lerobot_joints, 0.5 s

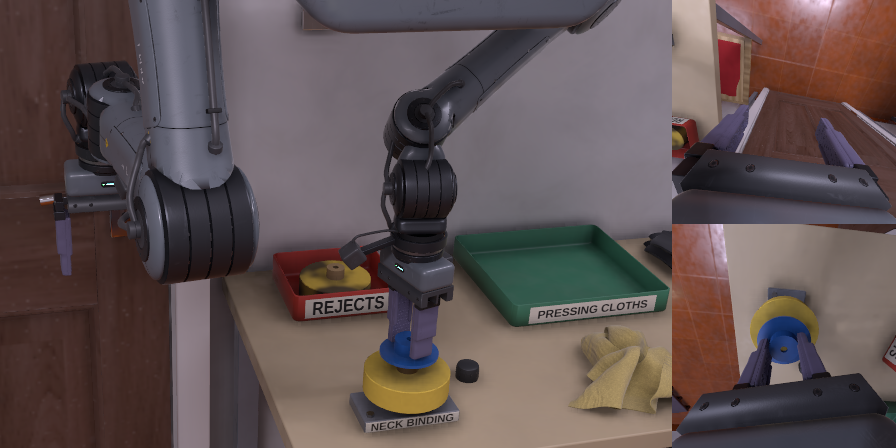R joints 55 17 -125 103 -51 -43 -114, 180 -86 112, 0 0 -100, 96 27 0, 38. L joints -29 -3 6 124 3 -95 -9, 265 277 219, 0 0 -100, 0 100 0, 94. Torso joints 696. Base. Camera -936 373 819, 87 -27 -42, -28 -96 5
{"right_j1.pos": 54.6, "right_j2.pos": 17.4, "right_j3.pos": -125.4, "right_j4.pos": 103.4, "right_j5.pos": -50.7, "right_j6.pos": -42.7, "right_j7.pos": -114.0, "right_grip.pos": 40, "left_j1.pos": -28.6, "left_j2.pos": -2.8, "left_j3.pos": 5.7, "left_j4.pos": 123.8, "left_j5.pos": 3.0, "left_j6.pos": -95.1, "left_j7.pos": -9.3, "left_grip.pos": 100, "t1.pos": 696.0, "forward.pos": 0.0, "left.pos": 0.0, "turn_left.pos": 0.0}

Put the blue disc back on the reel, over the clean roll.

{"right_j1.pos": 54.2, "right_j2.pos": 17.3, "right_j3.pos": -125.7, "right_j4.pos": 102.5, "right_j5.pos": -49.6, "right_j6.pos": -42.6, "right_j7.pos": -114.9, "right_grip.pos": 34, "left_j1.pos": -28.6, "left_j2.pos": -2.8, "left_j3.pos": 5.7, "left_j4.pos": 123.8, "left_j5.pos": 3.0, "left_j6.pos": -95.1, "left_j7.pos": -9.3, "left_grip.pos": 100, "t1.pos": 696.0, "forward.pos": 0.0, "left.pos": 0.0, "turn_left.pos": 0.0}
